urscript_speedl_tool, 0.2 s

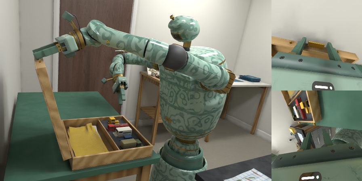R -32 359 1073, 26 67 -70, -29 74 60, 34. L -310 104 688, -81 41 -41, -45 0 89, 66. Base. Camera 464, 3 26 96, 99 -12 0

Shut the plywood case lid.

speedl(in_tool([0.000, 0.000, 0.000, 0.00, 0.00, 0.00]), a=5) # right
rq_move(176) # right
speedl(in_tool([-0.002, -0.002, 0.005, 0.00, 0.00, 0.00]), a=5) # left
rq_move(101) # left
set_base([0.000, 0.000, 0.00])
